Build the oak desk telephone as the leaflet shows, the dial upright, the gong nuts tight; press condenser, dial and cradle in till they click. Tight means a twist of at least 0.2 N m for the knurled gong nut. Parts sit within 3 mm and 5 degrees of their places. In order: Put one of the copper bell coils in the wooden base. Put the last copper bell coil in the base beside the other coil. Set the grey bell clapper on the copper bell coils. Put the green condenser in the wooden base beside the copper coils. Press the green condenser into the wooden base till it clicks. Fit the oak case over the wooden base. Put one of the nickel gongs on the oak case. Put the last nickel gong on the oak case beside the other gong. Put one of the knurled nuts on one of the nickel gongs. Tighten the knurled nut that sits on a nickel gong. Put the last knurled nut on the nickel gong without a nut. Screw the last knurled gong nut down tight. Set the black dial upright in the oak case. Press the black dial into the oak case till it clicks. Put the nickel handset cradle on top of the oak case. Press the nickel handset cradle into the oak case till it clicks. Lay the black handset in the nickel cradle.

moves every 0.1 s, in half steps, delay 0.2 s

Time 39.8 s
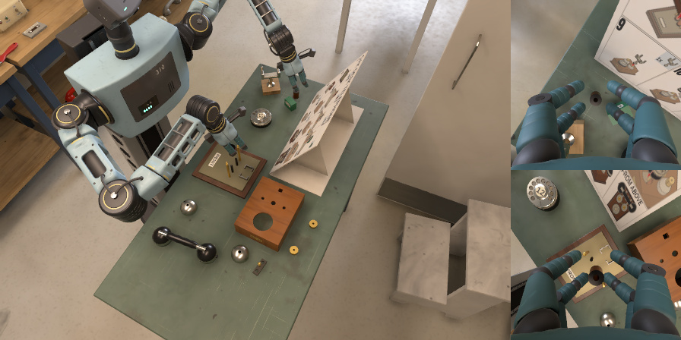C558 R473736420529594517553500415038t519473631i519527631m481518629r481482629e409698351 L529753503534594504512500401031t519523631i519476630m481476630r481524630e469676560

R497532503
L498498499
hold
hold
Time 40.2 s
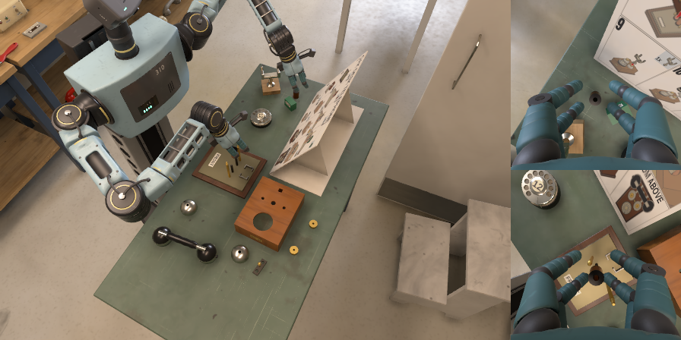C558 R473744423529594518554500416038t519473631i519527631m481518629r481482629e410702353 L529753503534594504512500401035t519526631i519474631m481474631r481526631e469676560

hold
R500506500500498500500 L498508499
R502514501 L500520500
R502522501499498498500 L500538500
R500526500 L502548501
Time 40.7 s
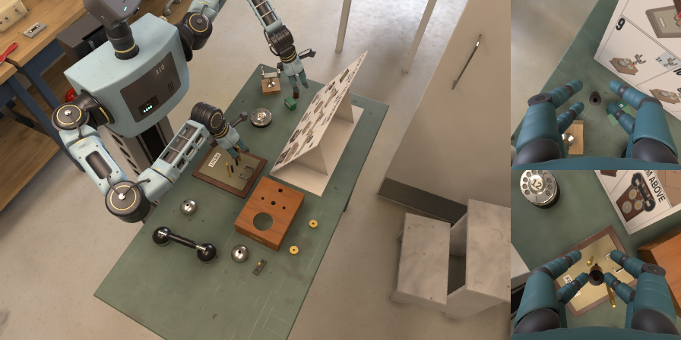C558 R473745423529594519554500416038t519473631i519527631m481518629r481482629e410703353 L529754503534594504512500401035t519526631i519474631m481474631r481526631e469676560

R498530499 L500546500
R496534499500500500500 L498538499
R496540501
R496544499
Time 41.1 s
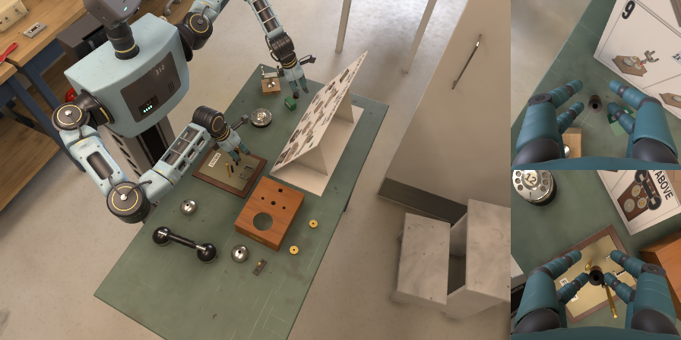C558 R474749423530594518555499416038t519473631i519527631m481518629r481482629e410704353 L530761503534594504512500401035t519526631i519474631m481474631r481526631e472677559

R496542499 L498502499
R498536499
R498524501
R498512499
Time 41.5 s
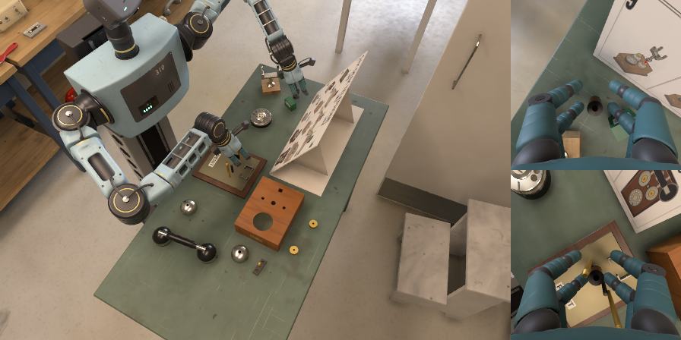C558 R474757423529594519555500416038t519473631i519527631m481518629r481482629e409708354 L530763503534594504512500401035t519526631i519474631m481474631r481526631e473678558

hold
hold
hold
Lm500504501r500496501
Lm500509498r500491498
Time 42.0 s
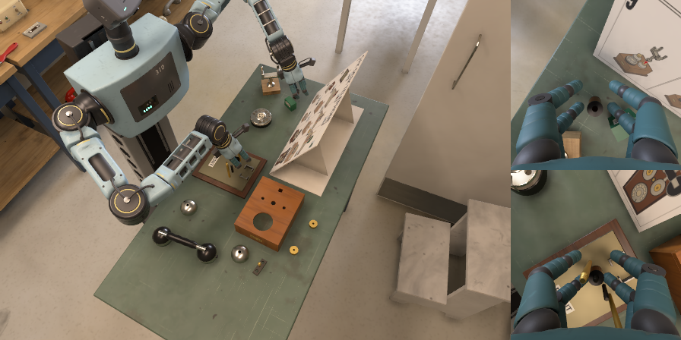C558 R474759423529594518555499416038t519473631i519527631m481518629r481482629e409709354 L530763503534594504512500401035t519526631i519474631m481474631r481526631e473678558

Lm500509498r500491498
Lm500509498r500491498
Lm500509497r500491497
Lm500509497r500491497
hold
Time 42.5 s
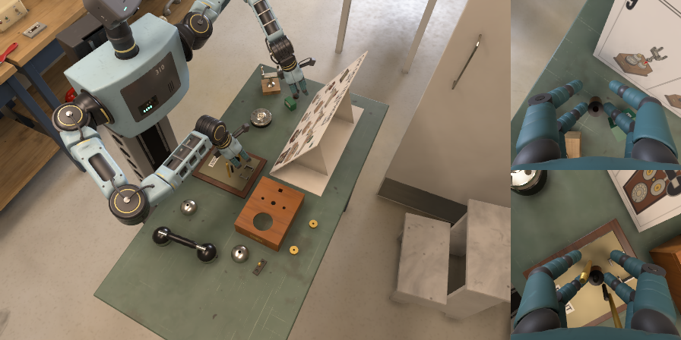C558 R474759423529594518555499416038t519473631i519527631m481518629r481482629e409709354 L530763503534594504512500401035t519526631i519474631m481481630r481519630e473678558

hold
hold
Rm500496499r500504499 L496484499
Rm500499500r500499500 L497466497500502500500
Rt500498500i500502500m500502500r500498500 L494436484500506500500
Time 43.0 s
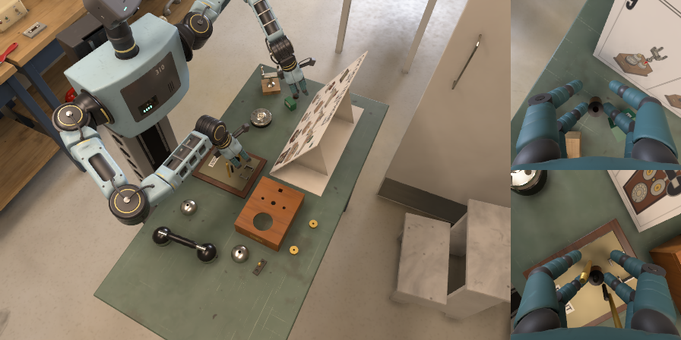C558 R474759423529594518555499416038t519473631i519527631m481518629r481482629e409709354 L530763503534594504512500401035t519526631i519474631m481482630r481518630e473678558

R498498501t500497500i500503500m500504500r500497500 L494414465500514500500
R498486501t500498500i500501500m500503500 L488406436500526500500
R498468501m500503500r500497500 L486412408500536500500
R498436499m500506501r500494501 L483432384500546500500
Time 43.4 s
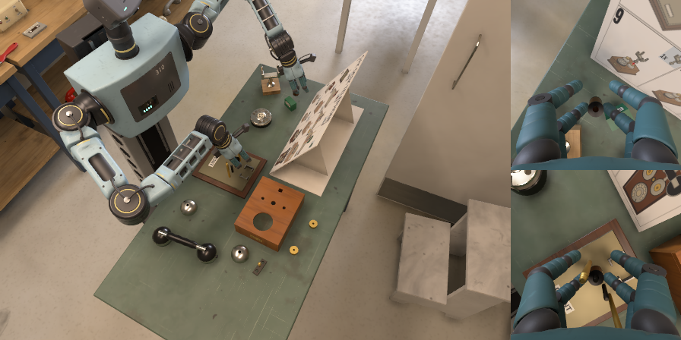C558 R474759423529594518555499416041t519471631i519529631m481520630r481480630e409709354 L530756501534594503509500400035t519526631i519474631m481482630r481518630e472677559

R499408498m500507501r500493501 L481450369500552500500
R500388487 L479464362500556500500
R502386473500496500500 L476472359500556500500
R508418438498492501500 L467476361498558499500
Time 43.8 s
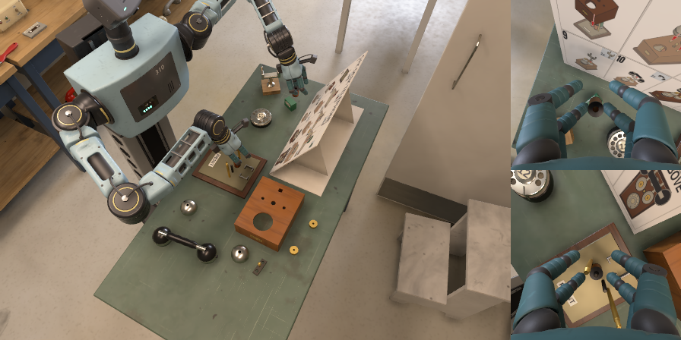C558 R474751423529594518555499416042t519471631i519529631m481525630r481475630e410705353 L528744484534594496487500401035t519526631i519474631m481482630r481518630e478681556

R517458403497488503500m500501500r500499500 L455478363498560499500
R523494375496484505500 L442478368498560499500e569548416
R526510364496482505500 L427478374498562499500e561540416
R525518361496482505500 L414476384498560499500e553532414
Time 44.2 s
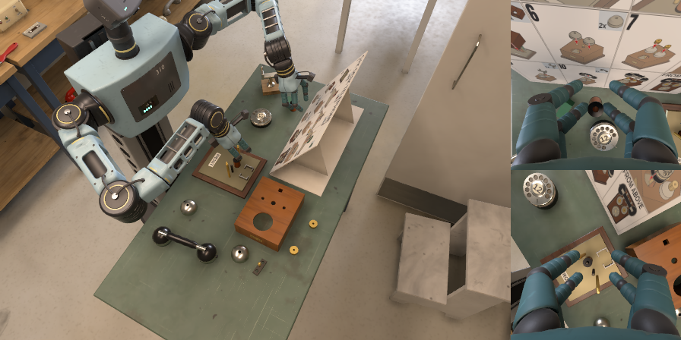C558 R475737415528594519557499418042t519471631i519529631m481528631r481472631e408698350 L524740462531594486457500410035t519526631i519474631m481482630r481518630e492691545

R525520361496482505500 L403478393500560500500e549530414
R525520361497484503500 L394478401500560500500
R526522359495482503500 L388478408500560500500
R527522360495482503500 L384478413500558500500
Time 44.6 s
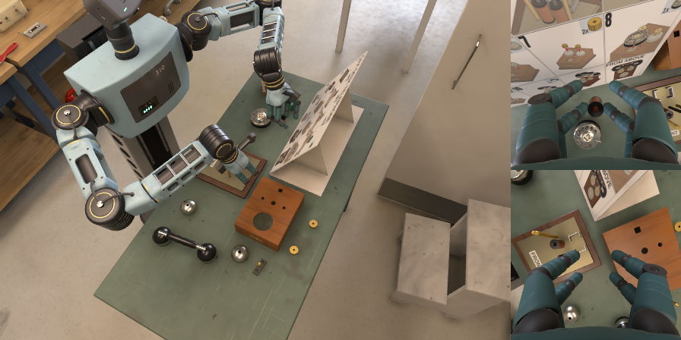C558 R481739391523595520566500425042t519471631i519529631m481528631r481472631e400699346 L510736441524594476427500432035t519526631i519474631m481482630r481518630e503698528

R526522359494482505500 L381478416498556501500
R527522362495484503500 L379480418498556501500
R527522362495484503500 L377482421498556501500
R526522364493482502500 L379498422499556502500
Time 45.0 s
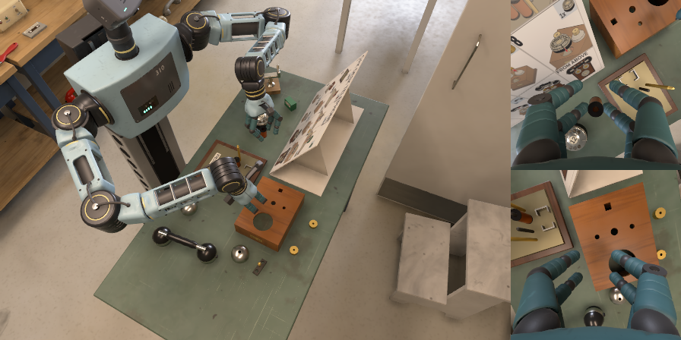C558 R485742372519596520572500431042t519471631i519529631m481528631r481472631e399699345 L494734428516594470411501454035t519526631i519474631m481482630r481518630e507701515

R526520366493482502500 L388516427499552502500
R524522380493484502500 L411544442500542500500
R520524399493488502500 L437564460500528500500
R512528433 L462566480498516501500
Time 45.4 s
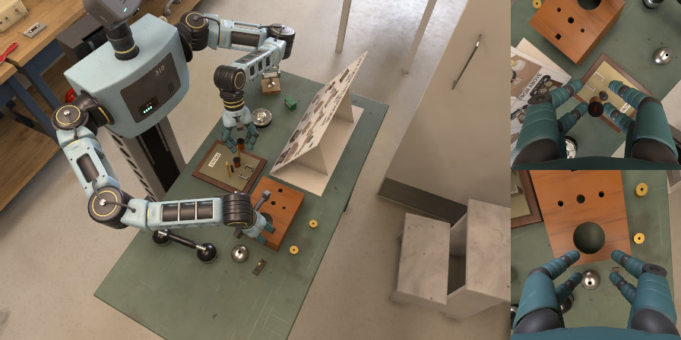C558 R489746350515597520579501438042t519471631i519529631m481528631r481472631e405698348 L475733415506594467401500483035t519526631i519474631m481482630r481518630e509703497

R507528462496496501500 L481554494
R503520484 L492534500
R499512496
L499506502500500500500
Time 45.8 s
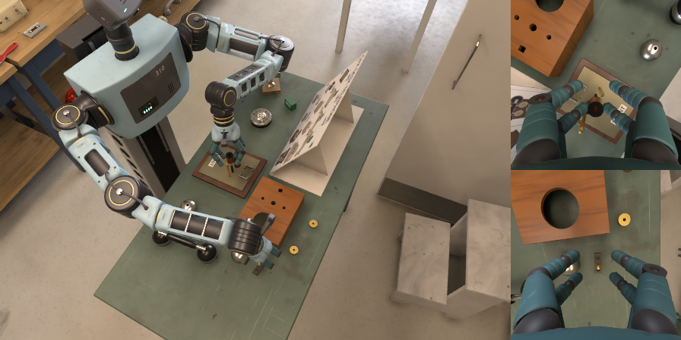C558 R492751336513597520582501443042t519471631i519529631m481528631r481472631e414696355 L467743410502594466400500496035t519526631i519474631m481482630r481518630e507709491

R498500501498500499500
hold
R497498503
hold
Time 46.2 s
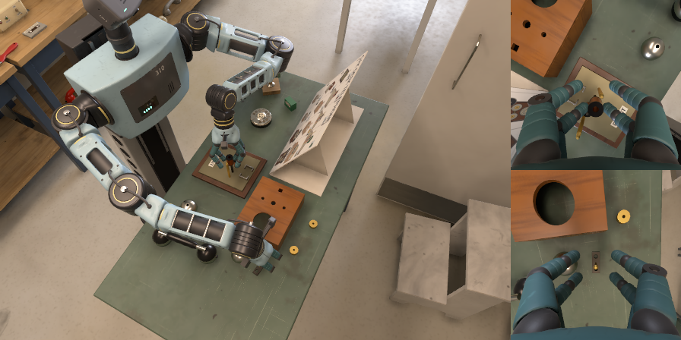C558 R492752335513597519582500443042t519471631i519529631m481528631r481472631e414697355 L467745410501594466400500496035t519526631i519474631m481482630r481518630e507709491

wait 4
R497498503
hold
R496498505
hold
R497498503
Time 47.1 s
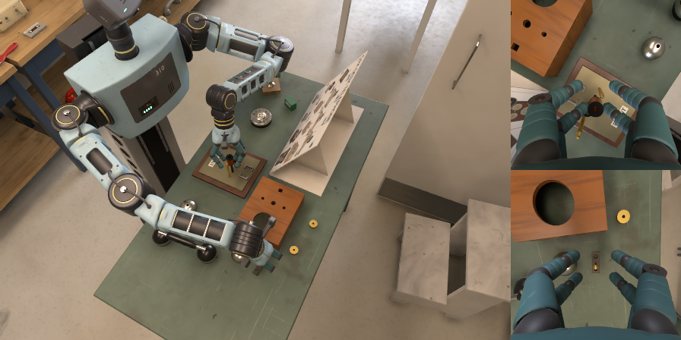C558 R492752335513597519582500443042t519471631i519529631m481528631r481472631e414697355 L467745410501594466400500496035t519526631i519474631m481482630r481518630e507709491

hold
hold
R497508503t500505500i500495500m500496500r500504500 L500508500
R497522503 L500516500
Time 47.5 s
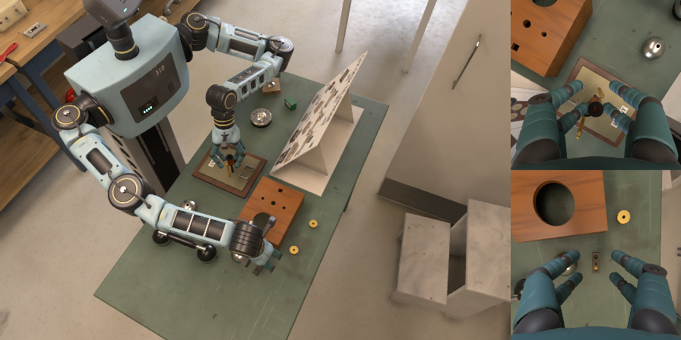C558 R492752335513597519582500443042t519471631i519529631m481528631r481472631e414697355 L467745410501594466400500496035t519526631i519474631m481482630r481518630e507709491

R495540503t500505500i500495500m500496500r500504500 L500524500
R495550503t500501500i500499500m500499500r500501500 L499526502
R497548503t500505499i500493499m500494499r500506499 L499530502
R497538503t500502500i500498500m500497500r500503500 L499534502
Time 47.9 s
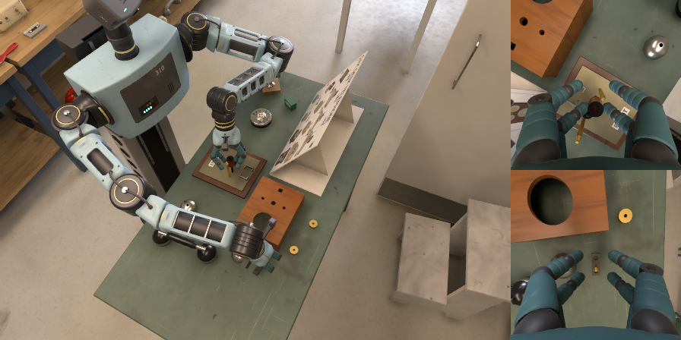C558 R492757335513597519582500443032t519476631i519524631m481525631r481475631e415699356 L467748410501594466400500496035t519526631i519474631m481482630r481518630e506710492

R497524503t500506498i500491498m500492498r500508498 L498540501
Rt500500501i500500501m500501500r500499500 L498544501
Ri500502501m500501501r500499501 L498542501
Rt500498501 L497538503
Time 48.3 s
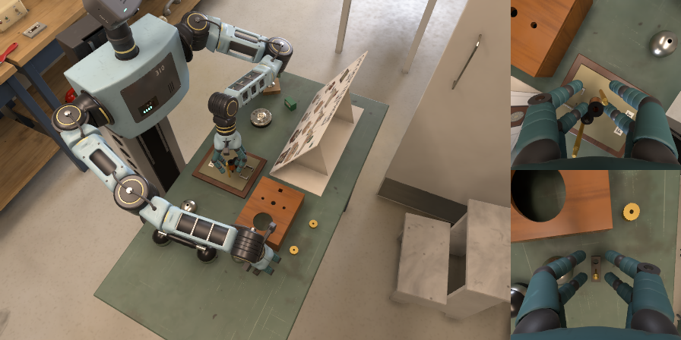C558 R492762335513597519582500443022t519480630i519518630m481519630r481481630e415701357 L467754410501594466400500496035t519526631i519474631m481482630r481518630e506713493

L498524501
Ri500501500
L499504502
hold
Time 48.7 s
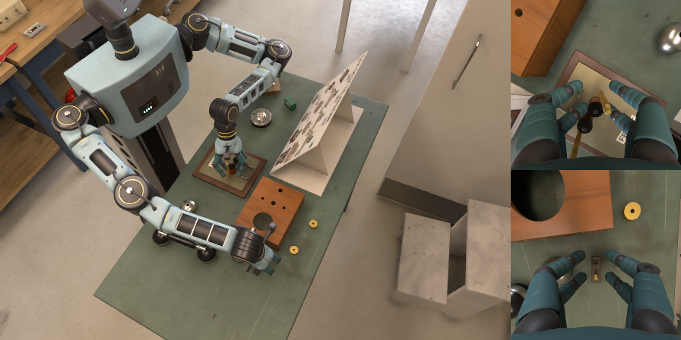C558 R492762335513597519582500443027t519478631i519522631m481522631r481478631e415701357 L467759410501594466400500496035t519526631i519474631m481482630r481518630e505715494

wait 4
Rm500495500r500505500
Rm500491498r500509498
Rm500491497r500509497
Rm500491497r500509497
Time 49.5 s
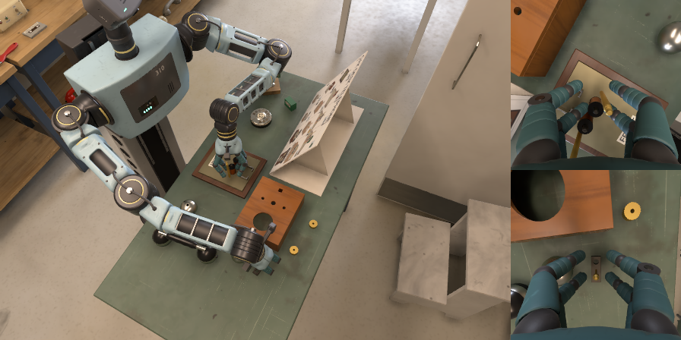C558 R492762335513597519582500443027t519478631i519522631m481520631r481480631e415701357 L467759410501594466400500496035t519526631i519474631m481482630r481518630e505715494

Rm500491497r500509497
Rm500491497r500509497
Rm500491496r500509496
hold
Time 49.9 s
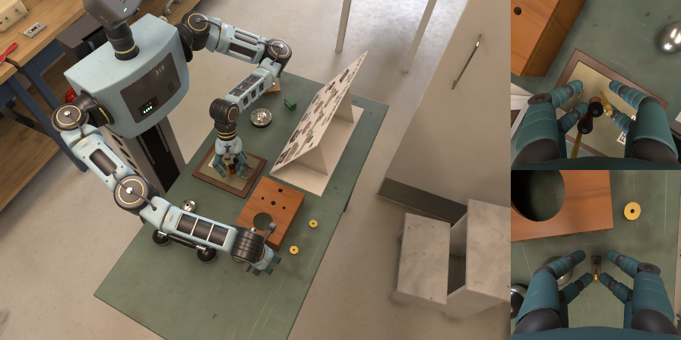C558 R492762335513597519582500443027t519478631i519522631m481511629r481489628e415701357 L467759410501594466400500496035t519526631i519474631m481482630r481518630e505715494

hold
Lm500504499r500496499
Lm500501500r500499500
Lt500502500i500498500m500498500r500502500
R498496501 L498496499t500505500i500495500m500496500r500504500
R497482503 L498484499t500511500i500489500m500485500r500515500
R496464505 L499466502t500509500m500483500r500517500
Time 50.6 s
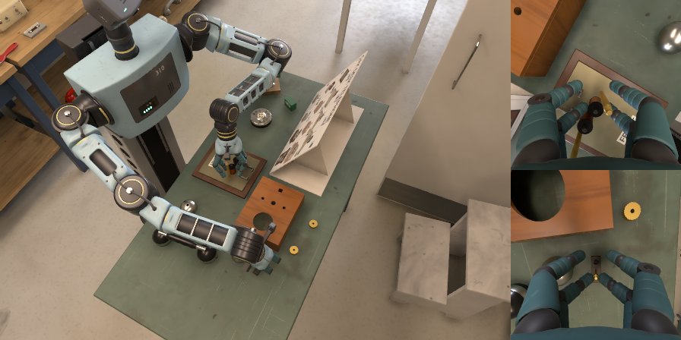C558 R492762335513597519582500443027t519478631i519522631m481511628r481489628e415701357 L467759410501594466400500496037t519527631i519473631m481481630r481519630e505715494

R494434513 L503434505500498500500m500487501r500513501
R488410526500498500500 L508404509500492500500i500497500
R483394549 L523382515500482500500
R478394575500496500500 L538378526500470500500
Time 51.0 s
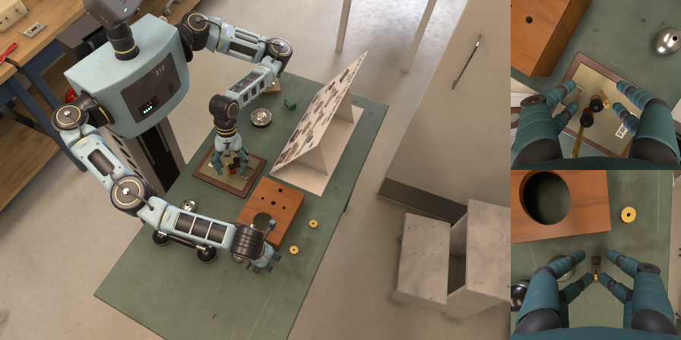C558 R492756336513597518582500443027t519478631i519522631m481511628r481489628e414699356 L468753410501594466400500495056t519536631i519464631m481465631r481534631e506713494

R472406600500496500500 L565394542501452498500r500501500
R469422618500494500500 L588418556501436498500
R467440630502494501500 L608454566500422500500
R465454638501494502500 L618484573500414500500
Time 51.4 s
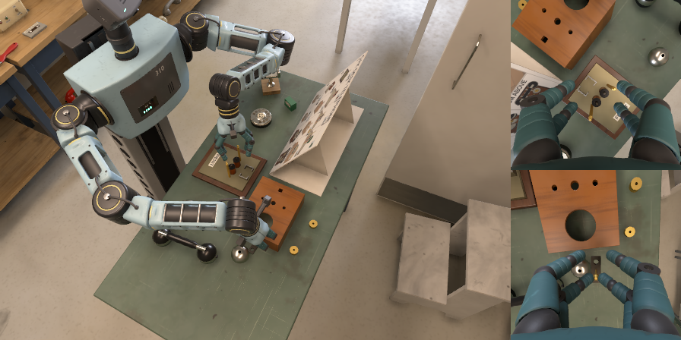C558 R489741347513598518583499444027t519478631i519522631m481511628r481489628e407695349 L475735414508594466402500478057t519536631i519464631m481464631r481536631e508705495

R464468642501494502500 L621510576502412501500
R463476643502494501500 L620526580502410499500
R461480645502492501500 L614534586502410499500
R461482645 L605538596502408499500
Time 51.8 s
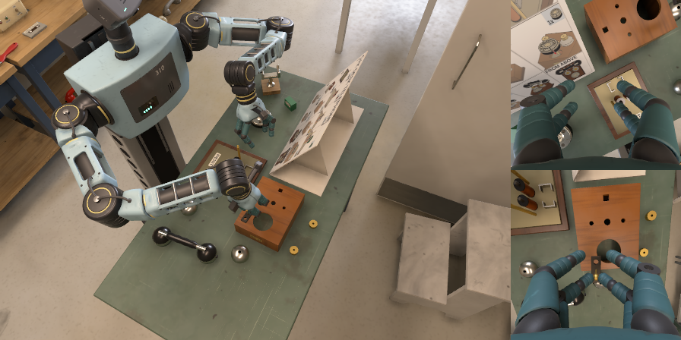C558 R483733371512598518585499447027t519478631i519522631m481511628r481489628e403693346 L496733427522594474425499433057t519536631i519464631m481464631r481536631e508701510

R463484645504492501500 L591536609501408498500
R463484645 L579536620501410498500
R463484645502494501500 L563536630501412498500
R463488645502494501500 L551534634502416499500
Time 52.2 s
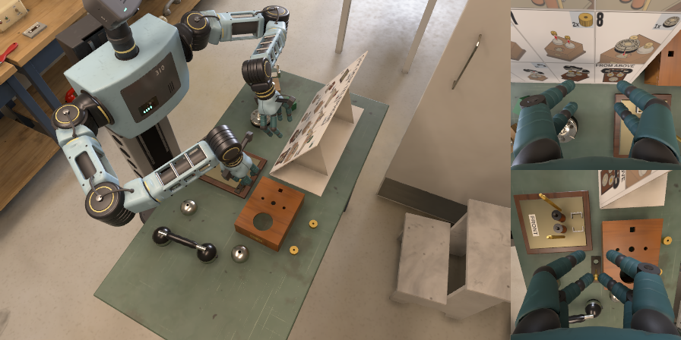C558 R479731391512598518587499450027t519478631i519522631m481511628r481489628e404693347 L510738440531594486460499408057t519536631i519464631m481464631r481536631e505701520

R463506637502494501500 L538532639502418499500
R468528622502494501500 L529530640502422499500
R474556586 L523530640502424501500
R483574549 L519530639502426501500
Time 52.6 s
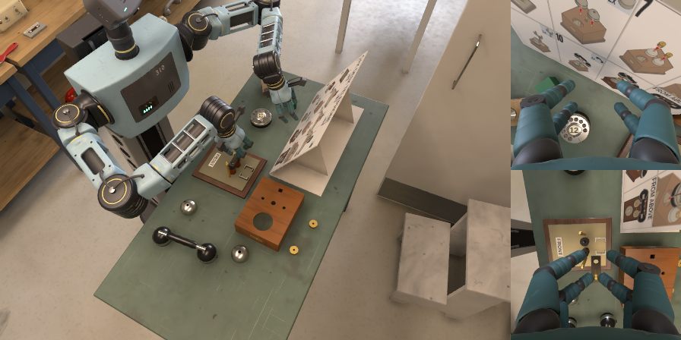C558 R473731415511598519588499453027t519478631i519522631m481511628r481489628e412693353 L519744465534594503510500401057t519536631i519464631m481464631r481536631e496695539

R490572520502498501500 L516530626502432501500
R494556505 L513530608502442499500
R498534501 L509530576502460499500
L505530545501476498500
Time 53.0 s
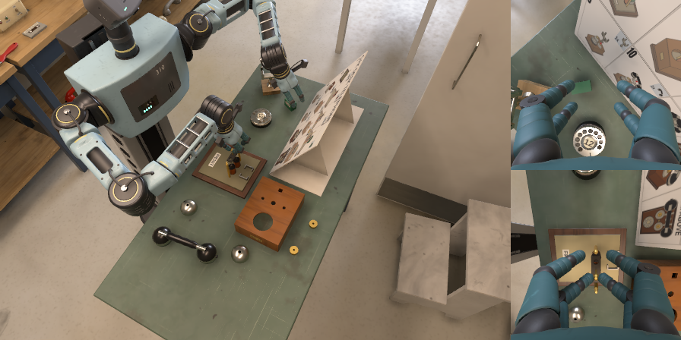C558 R471741422510598520589500454027t519478631i519522631m481511628r481489628e414697355 L522748483530594514543500410057t519536631i519464631m481464631r481536631e488689548

R498506499 L500524521500488500500
hold
hold
hold
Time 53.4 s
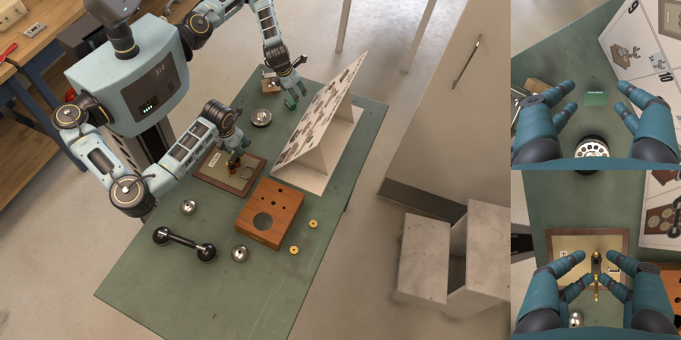C558 R471744422510597520589500454027t519478631i519522631m481511628r481489628e413699355 L523753491528594519555500417057t519536631i519464631m481464631r481536631e484685552

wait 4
R499498498
hold
hold
hold
R495506496 L500510500
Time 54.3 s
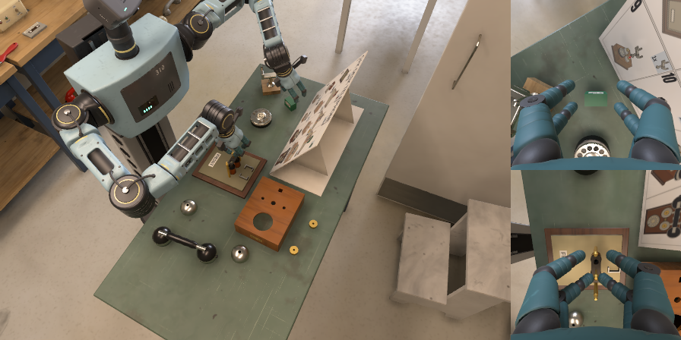C558 R471744421510597520589500454027t519478631i519522631m481511628r481489628e413699355 L523753491528594519556500417057t519536631i519464631m481464631r481536631e484685552

R493514496 L500522500
R493522496 L502540501
R495524496 L500550500
R496522499 L500548500
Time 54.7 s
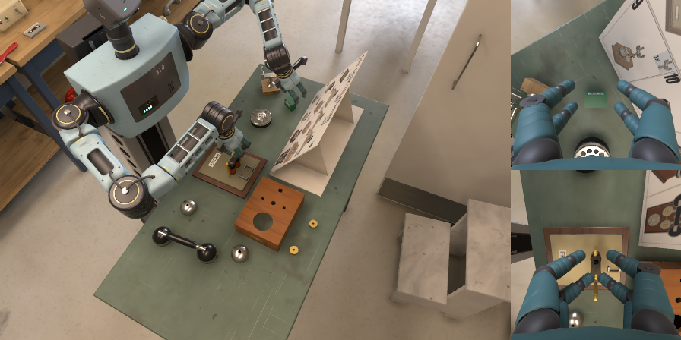C558 R471745421510597520589500454027t519478631i519522631m481511628r481489628e413700355 L523756491528594519556500417057t519536631i519464631m481464631r481536631e485686551

R498520499 L498540499
L498524499
hold
R496502499
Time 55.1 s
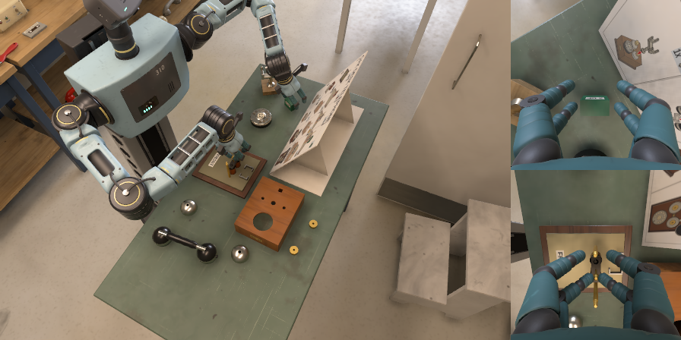C558 R471749421510597520589500454027t519478631i519522631m481511628r481489628e412701355 L524763491528594519556500417057t519536631i519464631m481464631r481536631e486688550

hold
R496500499500502500500
hold
hold
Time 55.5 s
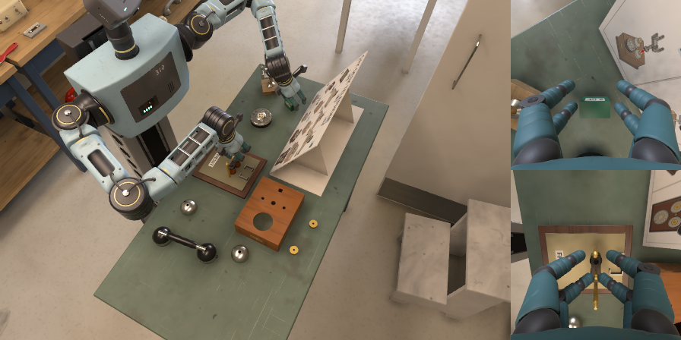C558 R471749421510597520589500454027t519478631i519522631m481511628r481489628e412702355 L524764491528594519556500417057t519536631i519464631m481464631r481536631e486688550

hold
Lm500508500r500493500
Lm500509499r500491499
Lm500510499r500490499
Lm500510498r500490498
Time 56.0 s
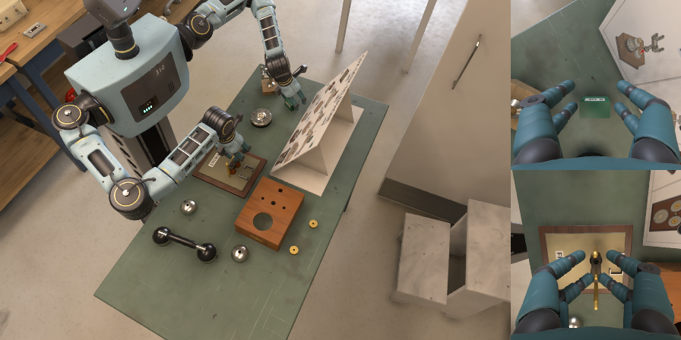C558 R471749421510597520588500453027t519478631i519522631m481511628r481489628e412702355 L524764491528594519556500417057t519536631i519464631m481465631r481535631e486688550

Lm500509498r500491498
Lm500509498r500491498
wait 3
Rm500496498r500504498
Rm500501500r500501500 L498498499500502500500
Rt500498500i500502500m500502500r500498500
R498496499t500495500i500505500m500504500r500496500 L496494499500500500500
R498484499t500490500i500511500m500515501r500485501 L496482499
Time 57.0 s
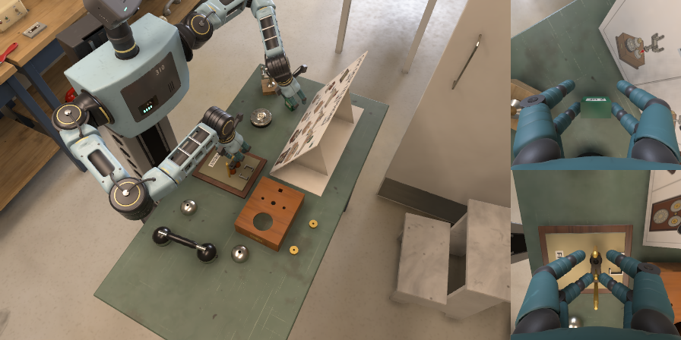C558 R471749421510597520588500453027t519478631i519522631m481512628r481489628e412702355 L524764491528594519556500417057t519536631i519464631m481472631r481528631e486688550

R499466498500502500500i500509500m500517502r500482502 L494468492501502498500
R501438482498512499500i500506500m500515502r500485502 L484458462501512498500
R506420460496528501500 L474456427500526500500
R514426425494550505500r500495501 L461464392500536500500
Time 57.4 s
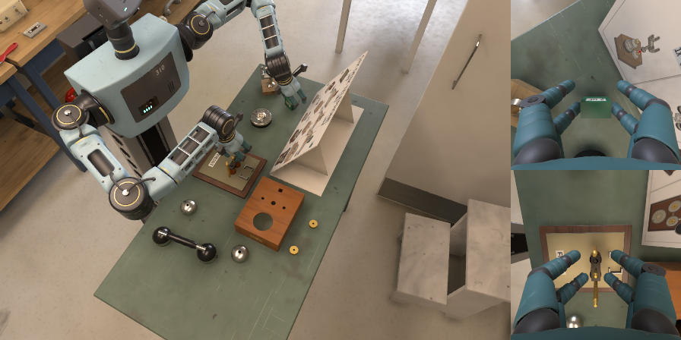C558 R471747420510597520588500453044t519470631i519530631m481523630r481478629e412701354 L523762491528594519555500417057t519536631i519464631m481472631r481528631e486688550

R523448394492570506500 L453474373500544500500e561560429
R529478375491584508500 L445482364500548500500e564566413
R530502367491590510500m500501500 L441484361500550500500e563558400
R528518364492592512500 L435486363500552500500e556560389
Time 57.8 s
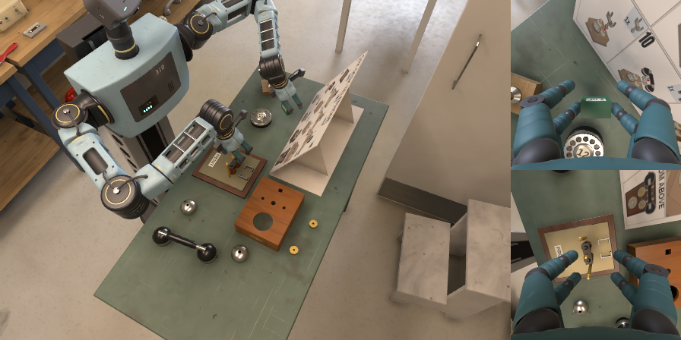C558 R473737411512598515576500435048t519468631i519532631m481531631r481469631e410695352 L519756477531594514541500409057t519536631i519464631m481472631r481528631e492694544

R528526364494592513500 L430484366498552499500e548554383
R531528363494592513500 L425486369498552499500e540548380
R531530361497592511500 L422486370498552499500
R531530363498592512500 L420486371498552499500
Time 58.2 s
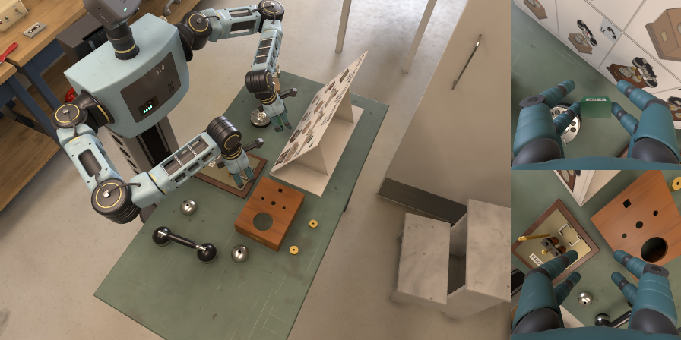C558 R478738390511599505536501407048t519468631i519532631m481531631r481468631e407693349 L510754455534594506515501401057t519536631i519464631m481472631r481528631e502703528

R530530365498592512500 L417486373500552500500
R527532376499584510500 L417484375500552500500
R522532392500572508500 L418486377498552499500e504494374
R515534423500550506500 L423490387498548501500e498486387
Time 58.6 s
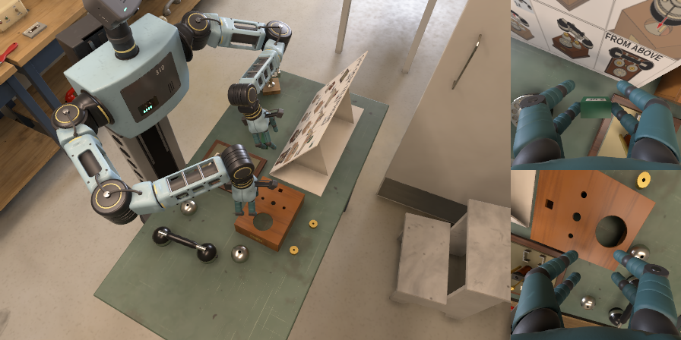C558 R484742368504600501487501401048t519468631i519532631m481531631r481468631e407694349 L498752434534594496486500401057t519536631i519464631m481472631r481528631e506710507

R509534455499530504500 L433496403498542501500
R504526480 L452508431498530501500
R501514496498506499500 L470518460498518501500
L486518483
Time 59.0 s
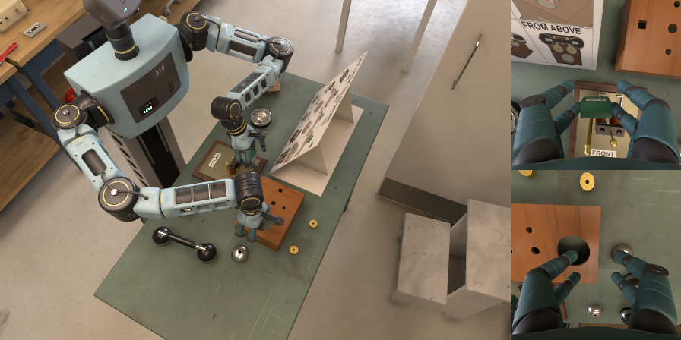C558 R487748353499600501454500411048t519468631i519532631m481531631r481468631e410695352 L485751414531594486458501409057t519536631i519464631m481472631r481528631e506709485

hold
L498504499500502500500
hold
hold
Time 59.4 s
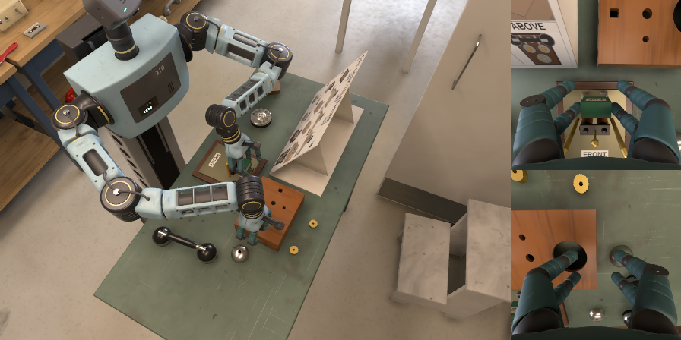C558 R487750353500600500453500412048t519468631i519532631m481531631r481468631e410695352 L482753410530594484454500411057t519536631i519464631m481472631r481528631e505710484

hold
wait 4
L499498504
hold
hold
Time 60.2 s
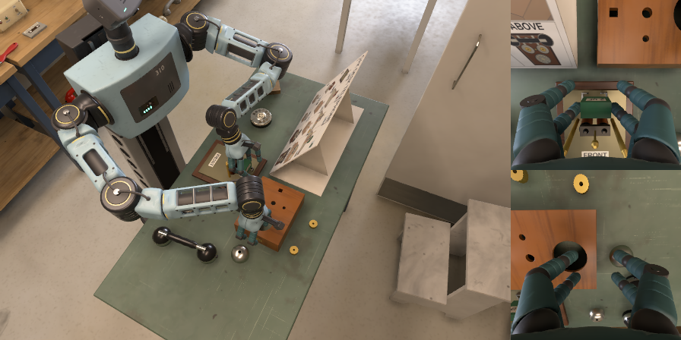C558 R487750353500600500453500412048t519468631i519532631m481531631r481468631e410695352 L482754410530594484453500412057t519536631i519464631m481472631r481528631e505710484

hold
hold
L499508502498498499500
L501516502
L501524502
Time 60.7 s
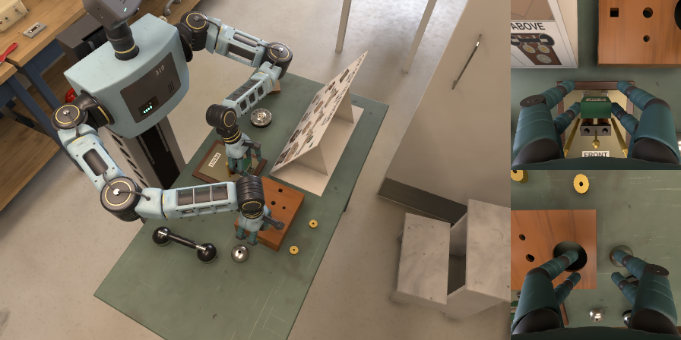C558 R487750353500600500453500412048t519468631i519532631m481531631r481468631e410695352 L482754410530594484453500412057t519536631i519464631m481472631r481528631e505710484

L501522502498500499500
L499516502
hold
hold
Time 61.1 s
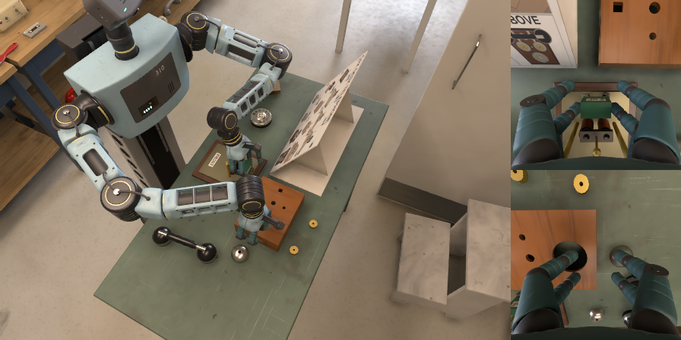C558 R487750353500600500453500412048t519468631i519532631m481531631r481468631e410695352 L483757410531594483454500411057t519536631i519464631m481472631r481528631e505711485

hold
hold
R499508502 L498502501m500504499r500496499
R499520502 L498506501m500501500r500501500
R499536502 L498508501t500502500i500498500m500498500r500502500
